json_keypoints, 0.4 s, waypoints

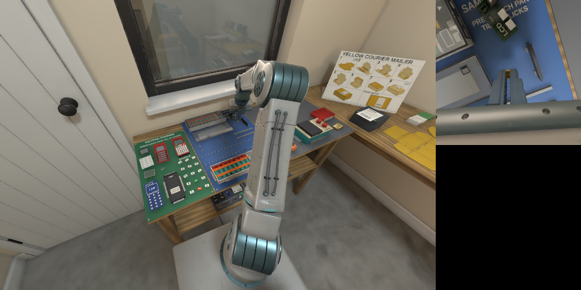R 620 -243 54, 20 -5 -98, -24 -97 1, 5. Base. Camera -2 120 586, 64 -25 -72, -37 -93 0
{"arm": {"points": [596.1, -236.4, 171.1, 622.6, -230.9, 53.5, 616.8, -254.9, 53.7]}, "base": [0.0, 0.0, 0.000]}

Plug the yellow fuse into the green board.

{"arm": {"points": [672.8, -237.7, 162.1, 696.6, -226.2, 44.6, 698.6, -246.1, 44.8]}}
